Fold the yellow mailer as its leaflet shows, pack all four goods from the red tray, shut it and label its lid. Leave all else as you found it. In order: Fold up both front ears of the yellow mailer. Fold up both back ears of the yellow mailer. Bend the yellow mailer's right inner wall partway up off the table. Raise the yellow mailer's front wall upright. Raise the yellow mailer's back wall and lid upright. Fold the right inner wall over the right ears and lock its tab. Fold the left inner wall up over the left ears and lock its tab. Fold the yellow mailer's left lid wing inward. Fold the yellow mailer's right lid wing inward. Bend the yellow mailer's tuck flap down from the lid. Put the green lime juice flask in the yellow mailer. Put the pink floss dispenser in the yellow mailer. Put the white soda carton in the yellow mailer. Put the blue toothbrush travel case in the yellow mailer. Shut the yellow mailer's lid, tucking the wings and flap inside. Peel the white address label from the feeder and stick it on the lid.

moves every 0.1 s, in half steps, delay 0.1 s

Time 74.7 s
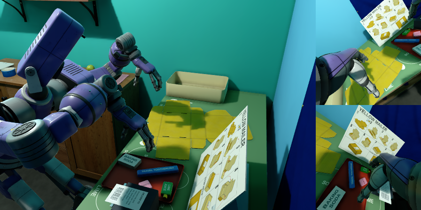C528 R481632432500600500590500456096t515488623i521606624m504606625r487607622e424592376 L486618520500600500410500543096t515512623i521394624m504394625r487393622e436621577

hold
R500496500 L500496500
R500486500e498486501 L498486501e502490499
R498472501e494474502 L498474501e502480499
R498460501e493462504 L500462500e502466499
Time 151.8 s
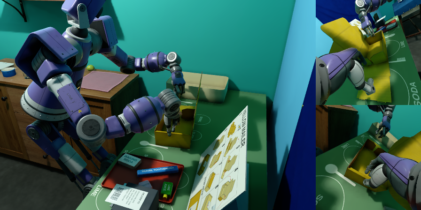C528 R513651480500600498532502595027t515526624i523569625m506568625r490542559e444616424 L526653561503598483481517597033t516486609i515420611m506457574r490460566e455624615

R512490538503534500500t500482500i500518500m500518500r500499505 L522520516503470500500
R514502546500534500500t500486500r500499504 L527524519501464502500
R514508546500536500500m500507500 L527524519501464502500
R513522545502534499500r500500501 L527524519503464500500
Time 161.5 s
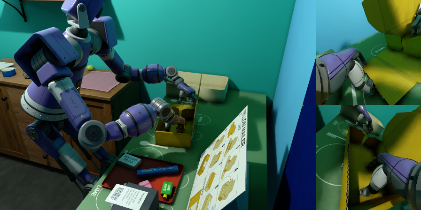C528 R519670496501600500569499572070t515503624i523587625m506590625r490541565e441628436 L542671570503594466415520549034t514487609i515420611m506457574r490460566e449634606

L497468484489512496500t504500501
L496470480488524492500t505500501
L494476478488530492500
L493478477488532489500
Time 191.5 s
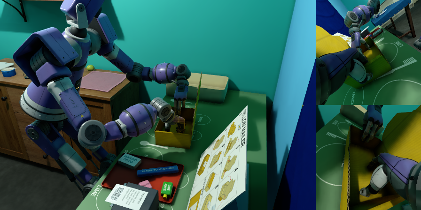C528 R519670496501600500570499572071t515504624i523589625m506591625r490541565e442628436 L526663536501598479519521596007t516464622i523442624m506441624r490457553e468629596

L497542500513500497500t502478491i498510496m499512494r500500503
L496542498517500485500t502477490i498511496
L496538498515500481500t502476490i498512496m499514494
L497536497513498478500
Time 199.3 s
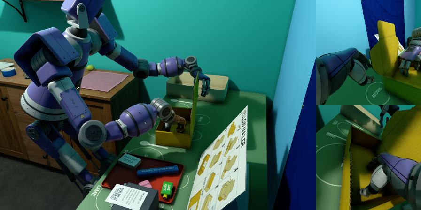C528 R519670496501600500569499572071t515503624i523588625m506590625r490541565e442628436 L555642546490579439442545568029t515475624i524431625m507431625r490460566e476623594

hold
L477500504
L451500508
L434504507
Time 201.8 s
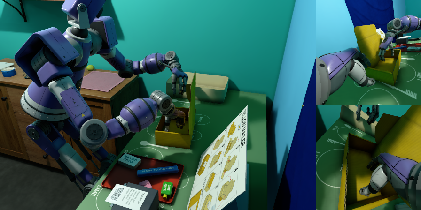C528 R518657495500600500569500572070t515504625i523589625m506589625r490541566e444624433 L524642554491590457451534580055t515488625i524418626m507418626r490460566e451628613

R488440438520504496500 L475508432533512489500
R483468414530504495500 L480510422533512489500
R480488401534504494500 L480510419532512491500e543504467
R481496397534504494500 L492512412529512491500e554508447
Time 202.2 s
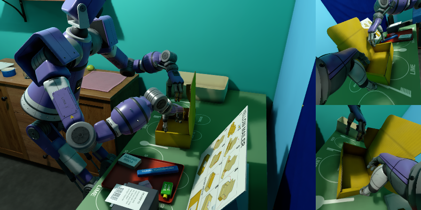C528 R515648479505598520571482568070t515504625i523590625m506589626r490541566e432622421 L519644539495598482461515591070t515496625i524411626m507411626r490460566e458627609

R481498400534504494500 L505516405527510492500e563508432
R486500406534508494500 L512536417523508493500e548510431
R490502413533510495500 L514558434517506495500
R503504434531516499500 L511578464509502498500
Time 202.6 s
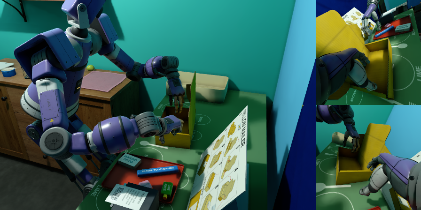C528 R512647459511589543573463557070t515504625i523590625m506589626r490541566e418621415 L521652522499600500467500594070t515496625i524411626m507411626r490460566e468629595

R519506454530520503500 L504590489
R535506470525520504500 L500578503
R550504475521518503500 L500558503
R569498482513512502500 L500544500
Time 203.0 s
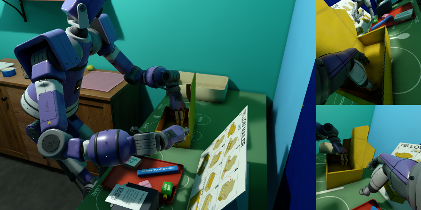C528 R519647451517580558581455538070t515504625i523590625m506589626r490541566e420624418 L521668520500600501467499594070t515496625i524411626m507411626r490460566e464633593

R578492495 L500536500
R555486521 L500524503
R526486539 Li500499500
R509492529 L497522505t500497500i500501500m499500500r500500498
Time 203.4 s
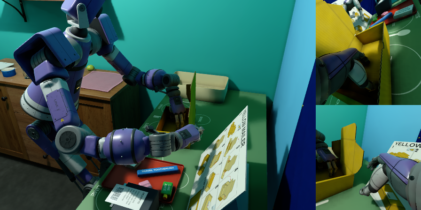C528 R530645454517579559582455536070t515504625i523590625m506589626r490541566e431623422 L522670520501600500467501594070t515496625i524411626m507413625r490460566e463634593

Lr500500497
Lr500500497
Lt500496500r500499497
R498500501e495496491 Lt500498500
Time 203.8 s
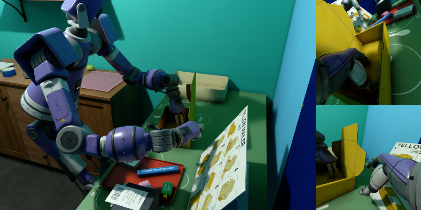C528 R531644456518579559582455536070t515504625i523590625m506589626r490541566e431623422 L522670520500600500467501594070t515496624i524411626m507412625r490460562e463634593

R477500507 Lm500499501
R454500514 Lr500500501
R440502523 Lr500500502
R437504531 Lt500499500
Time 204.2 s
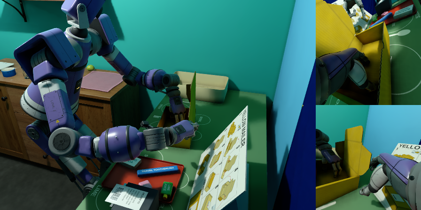C528 R522644459518579559582455535070t515504625i523590625m506589626r490541566e422624419 L522670520501600499467501594070t515497624i524411626m507412625r490459562e463634593

R449504548500500500500
R468502563i502499501 Lr500501501
R490498567
R506496556i503500501 Lr500500501
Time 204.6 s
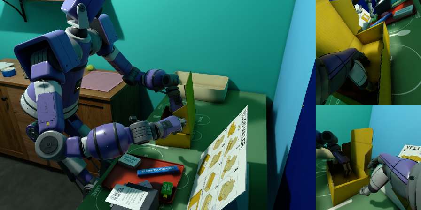C528 R514644470519579559582455535070t515504625i522589626m506589626r490541566e415626418 L522670520501600499467501594070t515497624i524411626m507413625r490460564e463634593

R505496517i503500500 Lr500500501
R492498475
R485500449
R484502442i501502499
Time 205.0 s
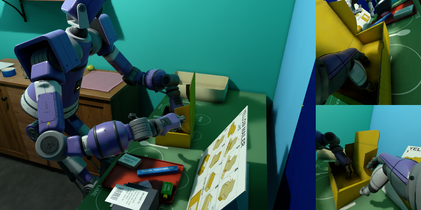C528 R513644468518579559582455535070t515504625i525588626m506589626r490541566e413625417 L522670520501600499467501594070t515497624i524411626m507413625r490460565e463634593

R476502449
R470502463i499501500 Li500501500
R479500479i499500500
hold
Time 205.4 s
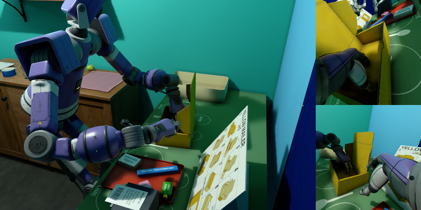C528 R507644459518579559582455535070t515504625i524590625m506589626r490541566e407623414 L522670520501600499467501594070t515497624i524411625m507412625r490460565e463634593

hold
hold
hold
R504474510495510497500i499496501m500497500
R506444522488520492500t500506500i499491500m500492500
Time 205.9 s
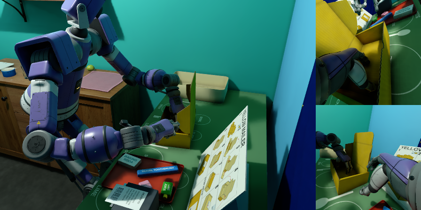C528 R507643459519579558582455535070t515504625i524589625m506589626r490541566e406622413 L522670520501600499467501594070t515497624i524411625m507413625r490460565e463634593

R508422530484524488500t500510500i500488500m500488500
R509416535482526486500i500489500m500488500
R513416536481528487500t500509500i500488500m500488500
R519420537482530492500t500509500i500495500m500494500
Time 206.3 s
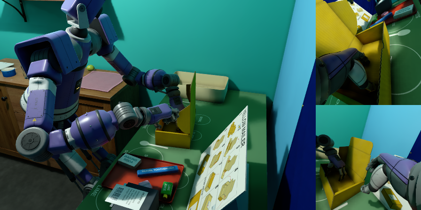C528 R509626465535583543583451526047t515513625i524575626m506576626r490541566e408619410 L522670520501600499467501594070t515497624i524411625m507413625r490460565e463634593

R528426534482530497500t500510500i500495500m500495500
R533430535482532500500t500502499i500497499m500497499
R536434538483534502500t501511497i499491498m500492497r500500498
R538436541483534505500t500502500i500499500m500499500r500499500
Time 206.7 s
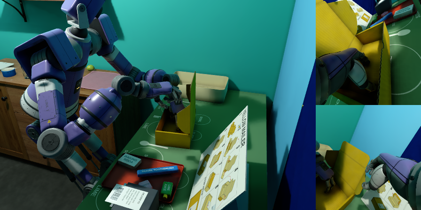C528 R515610472545587522587452513031t515522624i524568625m506569625r490541566e428623420 L522670520501600499467501594070t515497624i524411625m507413625r490460565e463634593

R541440541484532506500t500509499i500498500m500497500r500500499
R544444544484532506500t499498501i501503501m500503501r500500501
R552454556488532505500
R559464568491532502500
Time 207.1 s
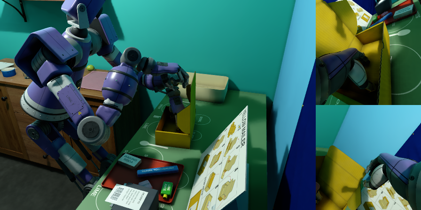C528 R524597481544590501590456496024t515528624i524567625m506567625r490540566e456615436 L522670520501600499467501594070t515497624i524411625m507413625r490460565e463634593

R561482569494528502500i500501500e576446574
R554498559498522501500e553454554
R535522533500514500500e521486530
R516542512
